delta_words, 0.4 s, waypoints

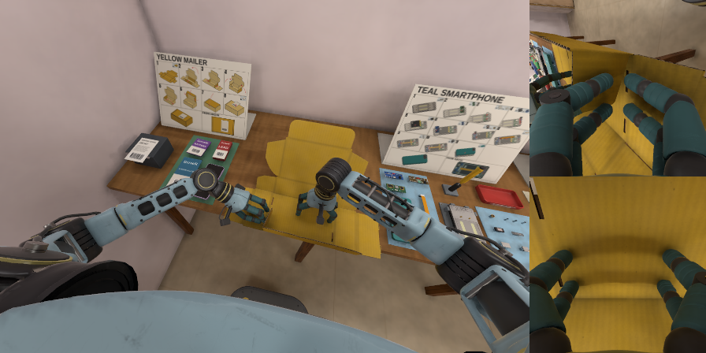R 175 616 279, 0 100 0, -97 0 24, 89, tips 19 -53 132, 19 53 131, -19 53 131, -19 -53 131. L -6 597 258, 74 64 -20, -62 77 16, 10, tips 18 14 131, 19 -12 130, -19 -13 131, -19 14 131. Base. Head 12 55. Camera 629, 1 82 57, 100 -1 0

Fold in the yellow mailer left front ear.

R right 2 down 12 near 2 tipaway 0 close 2t500500501i500499501m500501500r500499500 L right 67 near 24 tipaway 0 open 2t500501500i500497501m500499500r500500500 B500500500
